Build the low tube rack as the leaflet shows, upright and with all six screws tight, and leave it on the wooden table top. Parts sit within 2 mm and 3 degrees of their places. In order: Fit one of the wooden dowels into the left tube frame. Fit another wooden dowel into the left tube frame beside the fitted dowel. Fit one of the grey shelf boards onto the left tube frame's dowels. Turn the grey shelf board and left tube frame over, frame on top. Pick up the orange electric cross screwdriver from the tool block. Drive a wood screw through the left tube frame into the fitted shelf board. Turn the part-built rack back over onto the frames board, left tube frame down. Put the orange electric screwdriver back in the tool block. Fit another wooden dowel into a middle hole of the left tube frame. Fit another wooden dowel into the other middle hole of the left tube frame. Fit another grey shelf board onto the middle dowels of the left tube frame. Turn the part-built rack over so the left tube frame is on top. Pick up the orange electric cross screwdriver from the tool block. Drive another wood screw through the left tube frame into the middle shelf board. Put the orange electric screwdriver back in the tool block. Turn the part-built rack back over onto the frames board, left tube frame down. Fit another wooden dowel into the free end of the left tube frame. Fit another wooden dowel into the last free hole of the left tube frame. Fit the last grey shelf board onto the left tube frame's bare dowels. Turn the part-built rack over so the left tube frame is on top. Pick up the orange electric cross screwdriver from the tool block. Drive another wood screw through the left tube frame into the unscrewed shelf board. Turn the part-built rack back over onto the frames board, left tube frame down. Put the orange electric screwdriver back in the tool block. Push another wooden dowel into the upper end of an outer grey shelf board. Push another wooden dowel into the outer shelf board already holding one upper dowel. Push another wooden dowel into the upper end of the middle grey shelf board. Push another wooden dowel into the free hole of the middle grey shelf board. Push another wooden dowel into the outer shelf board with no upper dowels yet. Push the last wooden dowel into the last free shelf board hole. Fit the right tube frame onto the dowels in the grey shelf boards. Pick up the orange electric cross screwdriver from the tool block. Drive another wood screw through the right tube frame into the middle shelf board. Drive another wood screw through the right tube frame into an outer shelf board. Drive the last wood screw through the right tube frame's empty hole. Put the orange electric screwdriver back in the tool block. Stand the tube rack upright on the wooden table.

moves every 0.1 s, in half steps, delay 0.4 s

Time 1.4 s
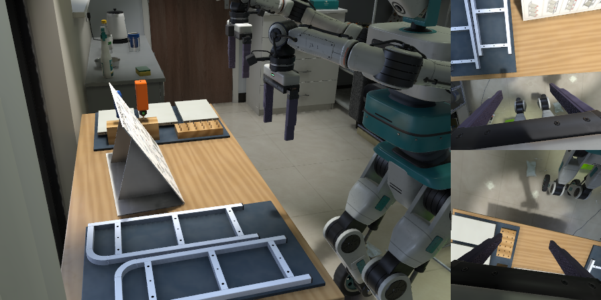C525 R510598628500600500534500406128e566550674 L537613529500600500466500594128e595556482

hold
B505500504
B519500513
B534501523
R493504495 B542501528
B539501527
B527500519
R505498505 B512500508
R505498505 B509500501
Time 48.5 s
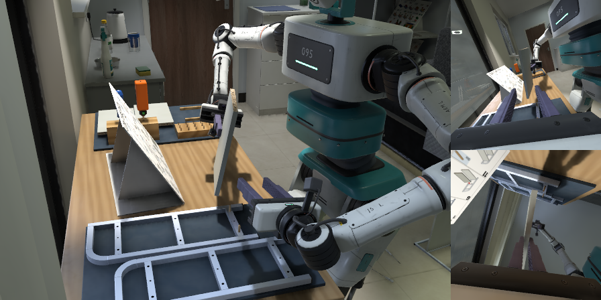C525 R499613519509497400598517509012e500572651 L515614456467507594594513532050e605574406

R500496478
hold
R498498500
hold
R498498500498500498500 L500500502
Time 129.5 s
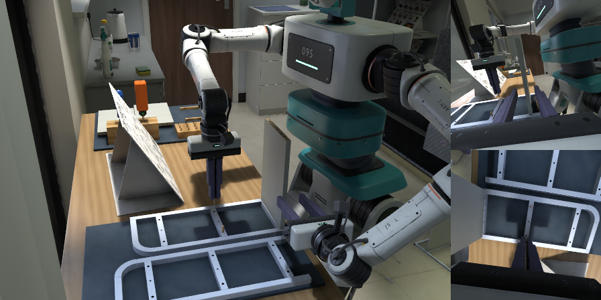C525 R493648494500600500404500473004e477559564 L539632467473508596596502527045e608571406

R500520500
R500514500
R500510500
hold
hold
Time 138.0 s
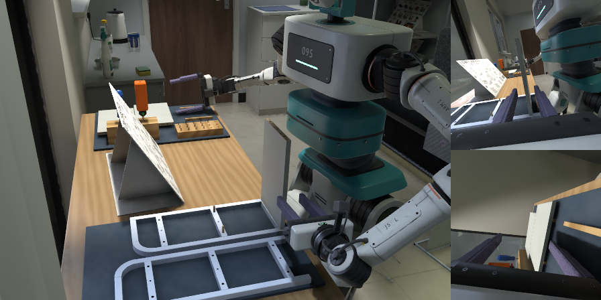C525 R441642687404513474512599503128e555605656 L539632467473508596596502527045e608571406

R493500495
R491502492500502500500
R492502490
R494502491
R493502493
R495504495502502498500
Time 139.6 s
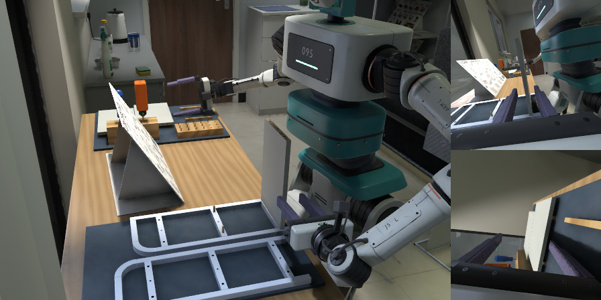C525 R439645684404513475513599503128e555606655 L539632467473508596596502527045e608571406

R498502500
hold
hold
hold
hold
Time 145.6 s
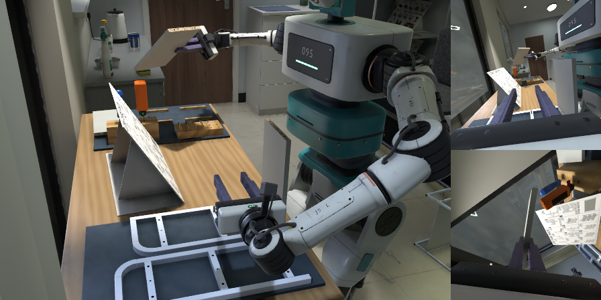C525 R452579638437495422550574455012e567574667 L503613458473502596596502527050e583572408

R528520381497464485500e452492505
R528522383499468486500e444488504
R530526385501470484500e443488501
R529528387501472484500e435490498 L500500500
R529530387501476484500e434486496
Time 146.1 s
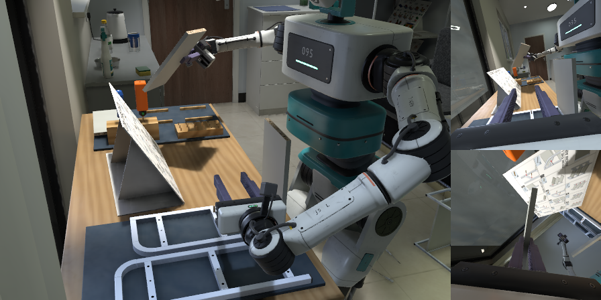C525 R461581604471494405574562473012e556573669 L503613458473502596596502527050e582572408

R529532387503478484500e425486490
R529534389505478485500
R529532389505480483500
R529534389506484481500
R531534390505486483500
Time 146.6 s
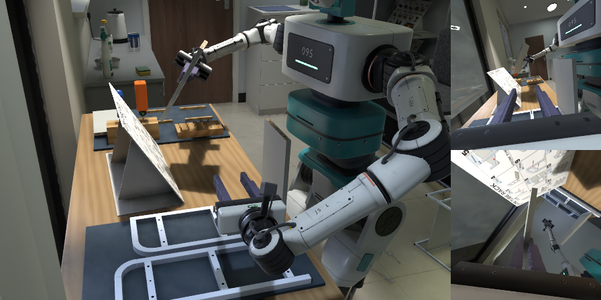C525 R469589572497498400587549496012e539569669 L503613458473502596596502527050e582572408

R530534392505486483500
R530536392506488481500
R530536392506490481500e413508431
R530534392504492480500
R530534392504494478500
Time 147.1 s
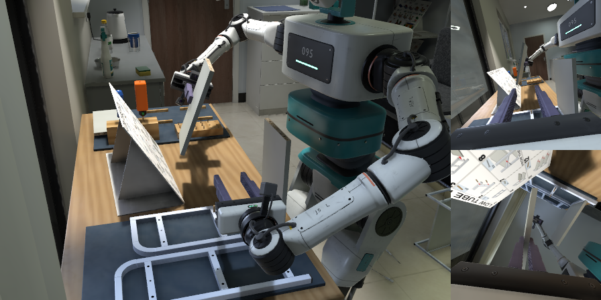C525 R478598541514502401593533514012e514564661 L503613458473502596596502527050e582572408

R530534394504494478500
R529532400502494480500
R524528413501498482500
R518518436500500488500e474528442
R509510463499500494500e484512464
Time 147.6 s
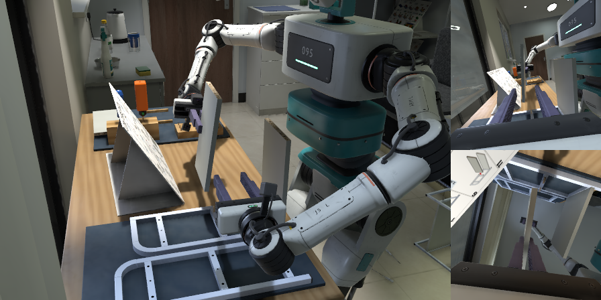C525 R487608511524503403596512524012e490567641 L503613458473502596596502527050e582571408

R501504484e495508485
hold
hold
hold
R500498502498500498500
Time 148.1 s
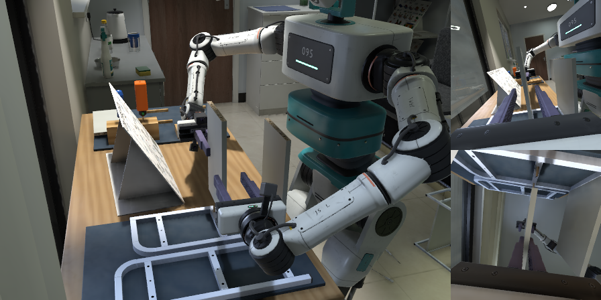C525 R492614493526501404596500526012e480575623 L503613458473502596596502527050e582572408

L500500502
R500498500498500500500 L496500511
L491502525502500498500
L484504542
L479504555504500499500
L478502565
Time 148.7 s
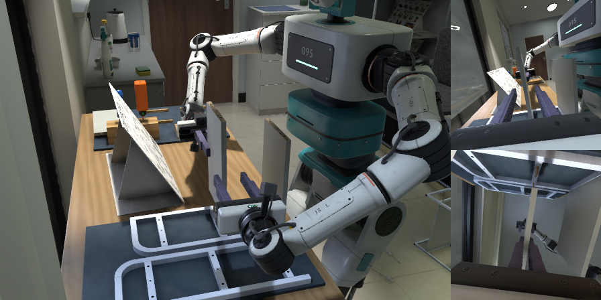C525 R492614493526501404596499526012e480576623 L503613459473502596596502527050e582572408

L479500571e478500506
L480500572
L480500572
L485500560
L490500545
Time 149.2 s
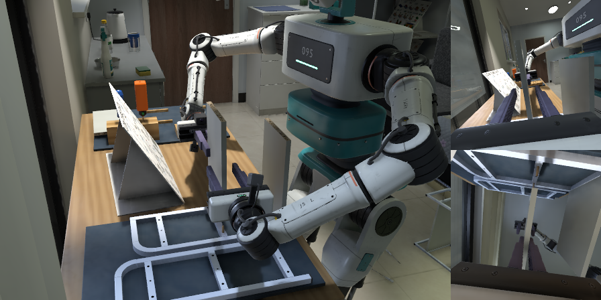C525 R492614493526501404596500526012e480576623 L497614473474499596596500526050e579573409

L494500523
hold
L500500502
hold
L500500500500500500460
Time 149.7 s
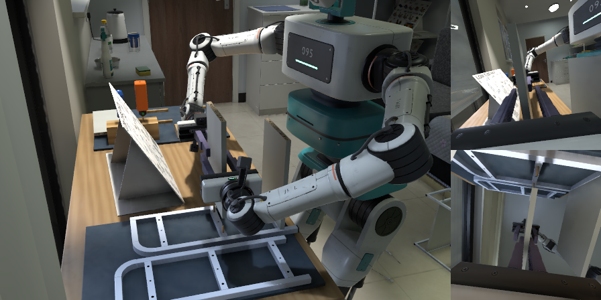C525 R492614493526501404596500526012e480576623 L493614489474499596596501526050e574574411

L500500498500500500460
L500500500500500500460
hold
hold
L500498500500500500471
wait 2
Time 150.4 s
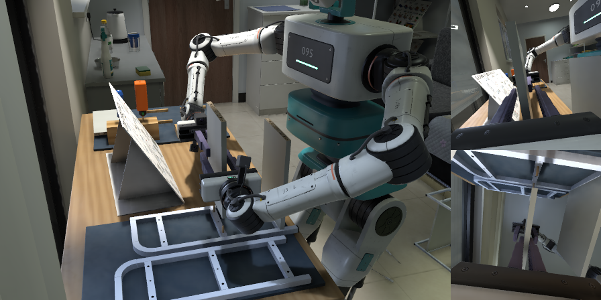C525 R492614493526501404596500526012e480576623 L493614489473499596596501527050e573574411

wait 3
R500500500500500500540
R500500500500500500540
R500500500500500498540 L500500500500500500500
R500500500500500498540
R500500500500500500540
R500502502500500500524
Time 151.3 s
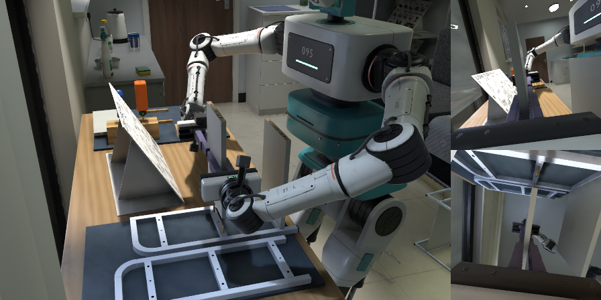C525 R492614493526501403597500526012e480576623 L493614489474499596596500526012e573574411

hold
R500500500
R500500500
R499500508
R497500518
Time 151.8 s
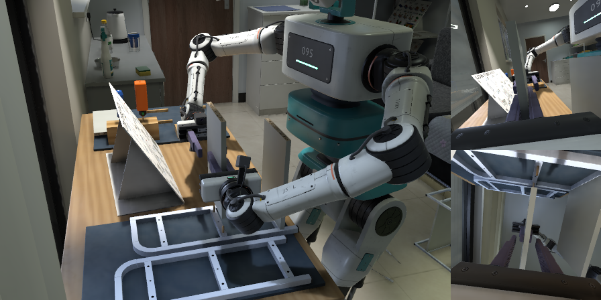C525 R492614493526500404596499526063e480576623 L493614489474500596596500526012e573574411

R492498531499498504500
R488498543500496508500
R483494546501494518500
R484490540502488533500
R484490530502484545500
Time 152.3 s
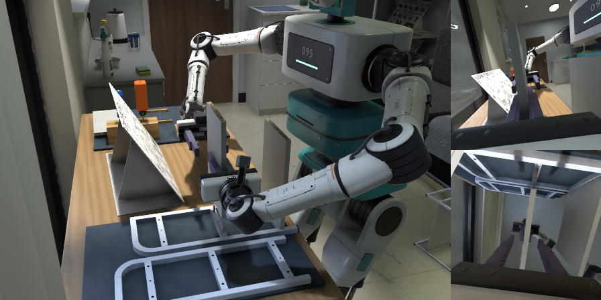C525 R491614496526501404596500526065e480575625 L493614489474499596596500526012e573574411

R482490521502482553500
R479492514501482557500 L502502500
R478496508501482557500 L502504500
R478502500500480557500e490464480 L502510500
R477506494500480557500 L502516502
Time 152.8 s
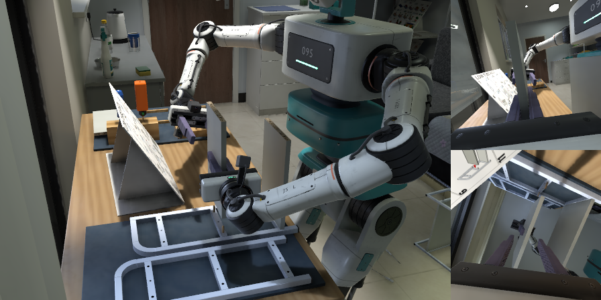C525 R487612506534511407589527536065e482567631 L493614489474499596596500526012e573574411

R478510490501482557500 L502520500500498500500
R478514486501482557500 L504518501
R481518482501480557500 L502514500
R481522480503480558500 L500510500
R483524481503478558500 L500506500
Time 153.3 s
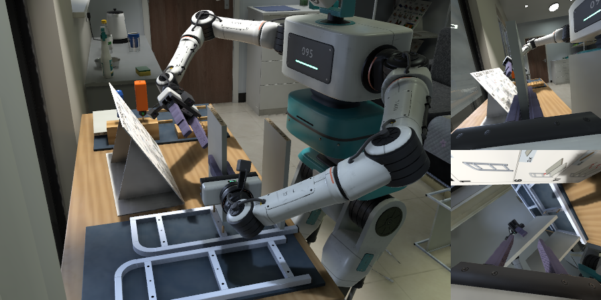C525 R480612507539532414554568549065e481557628 L493617489474499596596500526012e573576412

R486524479502476555500
R488526479502476553500
R487528481502476555500
R489528484500476553500
R492528486499478549500
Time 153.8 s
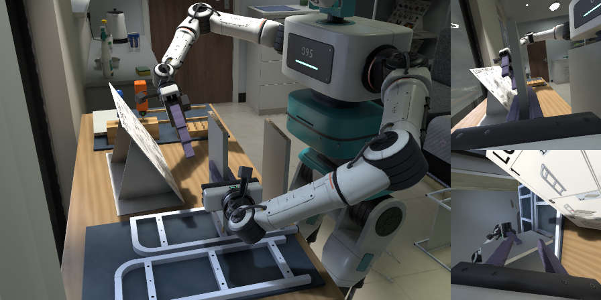C525 R475618502532553422500583556065e478550620 L494620489473500596596500527012e573578412

R494522489499482538500
R495514493500488524500
R498506498500494512500
hold
hold
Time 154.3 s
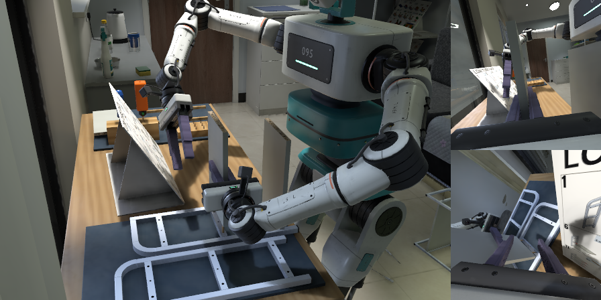C525 R472625497519567428449570551065e476546611 L494620489473500596596500527012e573578412

hold
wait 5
R497492516500496500500 L500500498502500500500
R493482535498490498500 L501502496504500501500
R486468563499482496500e514510556 L501506494504500501500
R482458584499476496500 L501510496504500501500
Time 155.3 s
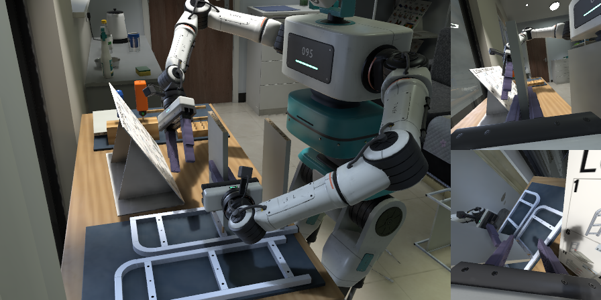C525 R472627497517568428441565548065e476544609 L494620489473500596596500527012e573578412

R476450597499472496500 L500512498
R472450605498470498500 L500512500
R466450606500468502500 L500512500
R464452607501468504500e514494523 L500512500
R460456606500470510500e511490516 L500510500
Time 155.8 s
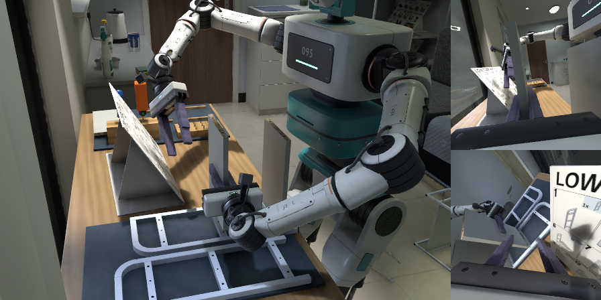C525 R469619512529567431436567538065e479546620 L494622488473497596596500527012e572580413

R455460608501470514500e510492514 L500512500
R451464609502472521500e508490512
R449468608503472525500e508486510
R447472608507472530500
R443476609509474536500
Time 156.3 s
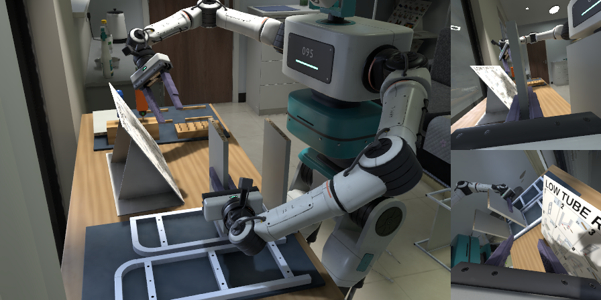C525 R458606541543568441424563518065e484547631 L494624488473497596596500527012e572582414

R442480613511476541500
R442484615512478543500
R442492615518478544500e527490529
R441498617522480545500e527488529
R445506620527480540500
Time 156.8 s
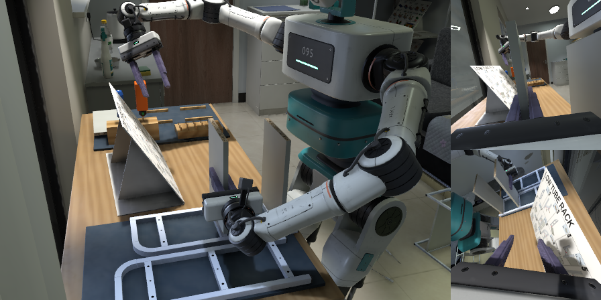C525 R444598572534582454408538499065e487544635 L494624488473497596596500527012e572582414

R447514620531482532500
R452522615535484521500
R458526606536486513500
R468524582529490506500
R480516553520494502500
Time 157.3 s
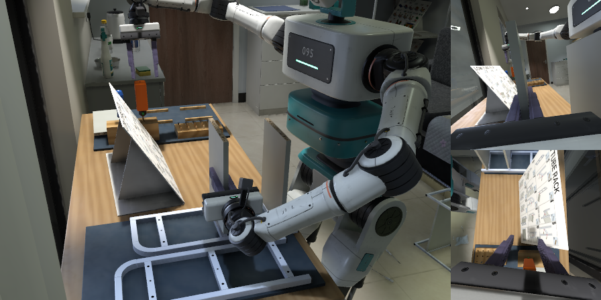C525 R429597604506597475401502484065e495543644 L494624488473497596596500527012e572582414

R489508524512496500500
R495504507
hold
hold
hold
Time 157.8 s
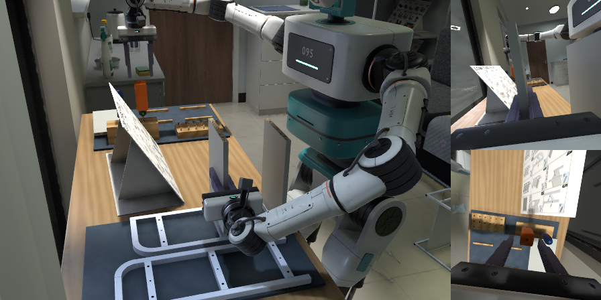C525 R421602626500600499403500474065e494544643 L494624488473497596596500527012e572582414

hold
hold
R498502500
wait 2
R498500500
hold
R498502498
R498510498 L500514502
R498522498 L500518502
R498540500 L500524500
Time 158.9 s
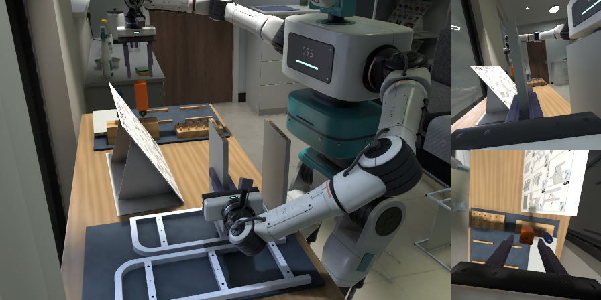C525 R421602626500600500404500474065e493544643 L494624488473497596596500527012e572582414

R496558499 L500532500
R496570499 L500538502
R496578499 L500544502e483520513
R498582500 L500548502e485522514
R496580499 L500548502
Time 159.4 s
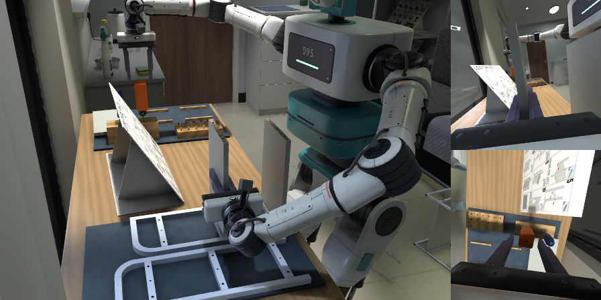C525 R421609626500600500404500474065e493545643 L494625488473496596596500527012e571582414

R496570497e499532504
R496558497 L500540500
R496542499 L500530500
R494524497 L500522500
R496512497 L500516502
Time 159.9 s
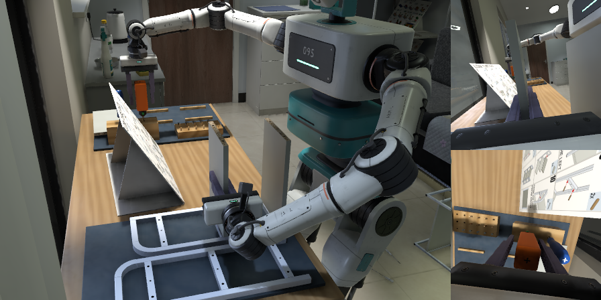C525 R421630626500600500404500474065e492551643 L494627488473497596596500527012e570583415

L500512502
hold
hold
hold
hold
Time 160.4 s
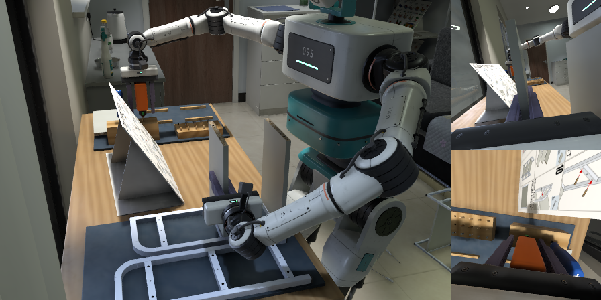C525 R420638626500600500404500474065e492556643 L494627488473497596596500527012e570583415

hold
R500502502500502500460
R500502502500502500460
R498500500500500500460
hold
R498502498500500500460
R500502500500500500460
R500502500498500500490
R498500500500500500490
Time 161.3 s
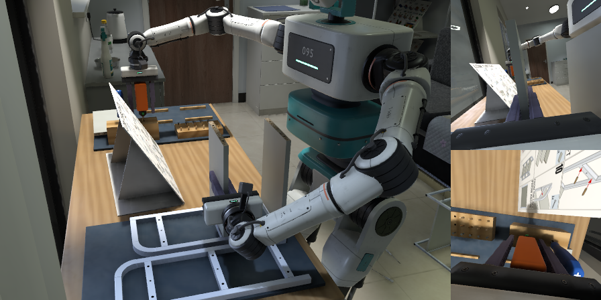C525 R420638626500600500403500474064e492556644 L494627488473497596596500527012e570583415

R498498500500500500490 L500508502
R498492500 L500504500
R500480500 L500498502
R500466500 L500486502
R500452500 L496470501499500504500
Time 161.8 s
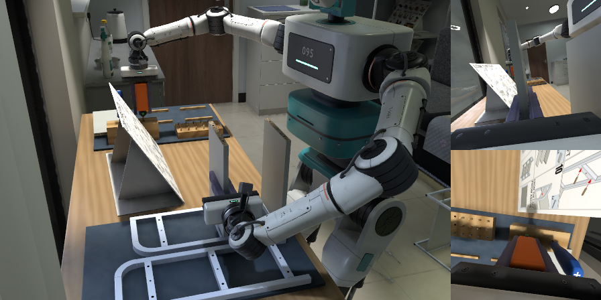C525 R420638626500600500403500474042e492556644 L494627488473497596596500527012e570583415

R500440500 L491448502498500510500
R502434502496500499500 L483428503494500519500
R506432503494500497500 L471408501489498535500
R513440507485498493500 L461396501485496546500
R525452509472496489500 L461396503484498552500e497462495
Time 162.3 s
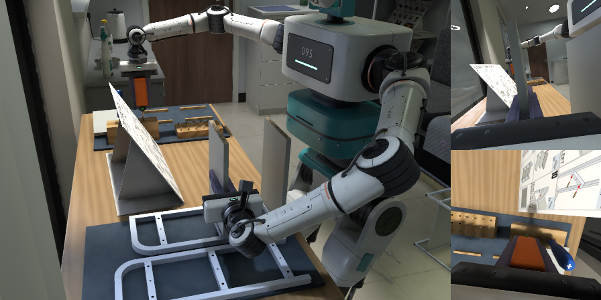C525 R420631626500600500403500474042e493554644 L494625488473497596596502527012e571581414

R544468516459496488500 L463398503483498556500e490462498
R561484522452496493500 L465408504483498558500
R577504523455500502500 L471422503483500558500
R590520519463504511500 L475434501483500558500
R601526517479506514500 L480446500483498558500
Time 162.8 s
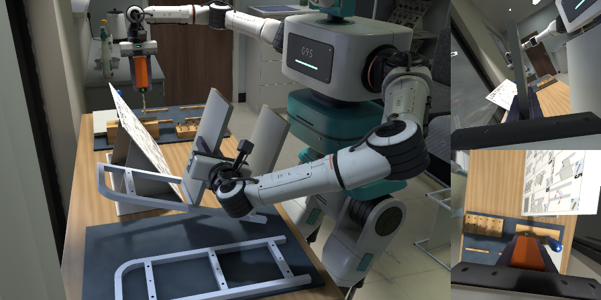C525 R423615627505599487404501473042e494551646 L485602489471500596588539527012e573571411

R608526518496508509500e627568550 L486456501483500560500
R611518525516506503500e609560529 L490466500483500560500
R609504539533502496500e589542515 L492476500485500560500
R604492552544500494500e573504512 L496488499483500560500
R595486558550500495500e567474511 L500496500483500560500
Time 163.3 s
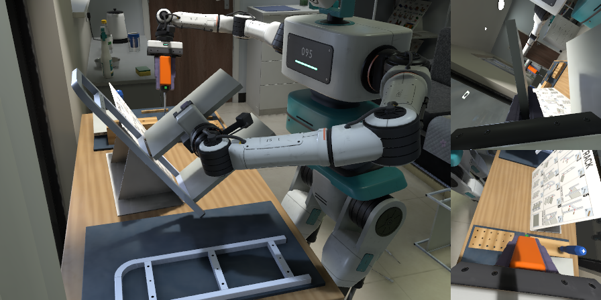C525 R445617633500589454404487475042e519565664 L477582489471501596552584515012e570567412

R576484553545500496500e555460508 L504502501482502562500
R550486538533500498500e538462505 L508512501482502562500
R529490522519500497500e520472502 L512522502482502562500
R510494510 L518530503484502562500
L524540502482502564500
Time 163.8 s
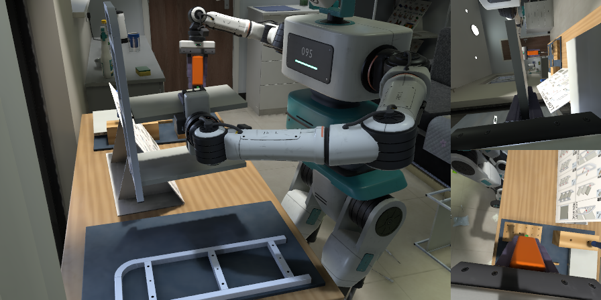C525 R473618644499599483403495475042e545572669 L475577489471500596498600499012e568569413

R500500500502498500500 L528552501482500564500
L533560500482500564500
L538572501482502562500
L541582500482504562500
L547592501481504559500e530542504
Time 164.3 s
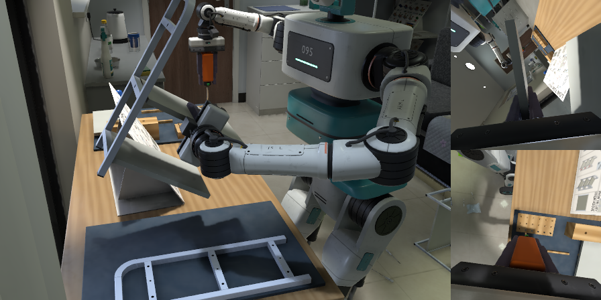C525 R480616650500600499403500475042e551566670 L479586490473501596444581484012e571577413

L549598501481502556500e531544506
L549598501484502552500e531544510
L543584500486504540500
L529564499491502527500
L516542501495502515500
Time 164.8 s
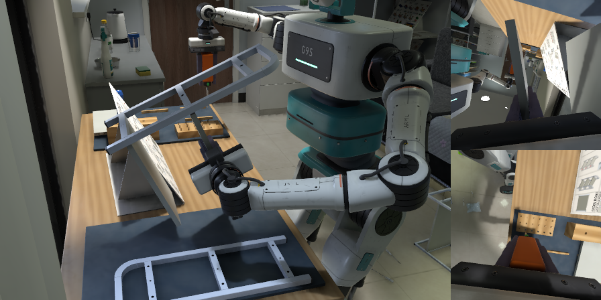C525 R480616650500600500403500474042e551566670 L489608490474501596409534475012e580590414

L506526501
L502512500
L500506500
L500502500499498504500
hold
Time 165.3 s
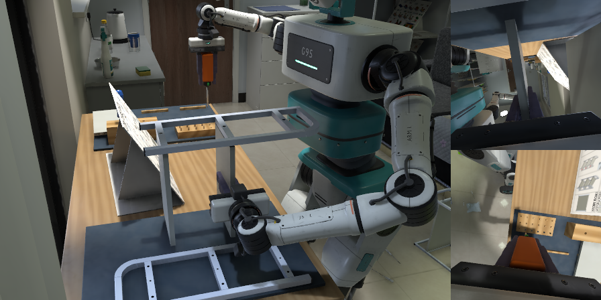C525 R480616650500600500403500474042e551567670 L499629489475503597403501475012e585600417

L502496500
hold
hold
hold
hold
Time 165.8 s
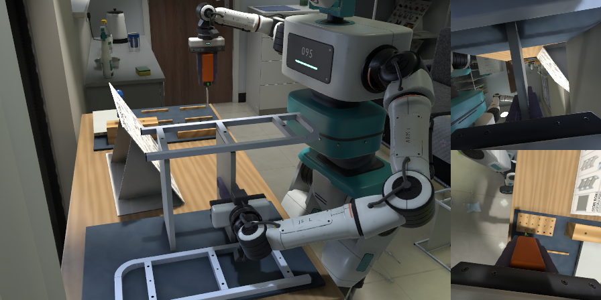C525 R480616650500600500403500474042e551567670 L499632489474503597403500474012e585601418

R504496503
hold
R502498500
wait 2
R502508500e504486501
R502520500498500500500e508484500
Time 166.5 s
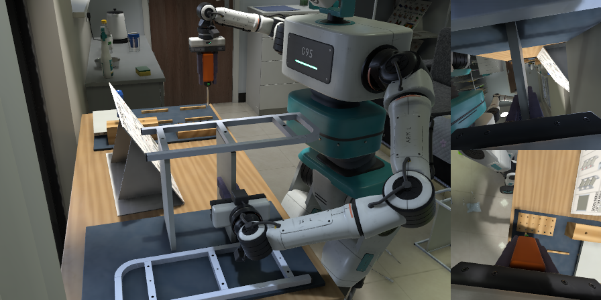C525 R481616650500600500403500474042e551567670 L499632489474503597403501474012e585601418

R500530502e508484501
R497538504498500502500
R500538502498500500500
R498528500
R502524500
R502518500
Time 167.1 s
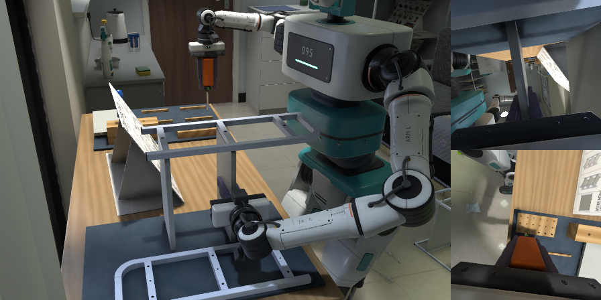C525 R481622650501600499403500474042e552564670 L499632490474503597403500474012e585600418

R502514500
R502510500
R500508500
hold
R502510502
